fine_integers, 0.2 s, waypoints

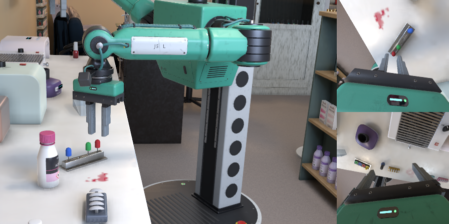R 471 -333 1060, 0 0 -100, 0 -100 0, 110. L 657 459 857, -1 0 -100, 60 -80 -1, 25. Base. Camera 1091 1423 1218, -53 -80 -28, -84 54 5
47125,-33337,106025,-31415,1,36,11000,65664,45853,85669,-29722,-9969,83,2478,0,0,0

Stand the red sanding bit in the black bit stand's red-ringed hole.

47133,-33346,106015,-31413,0,21,11000,65641,45832,85404,-29723,-9979,88,2478,3,3,-2
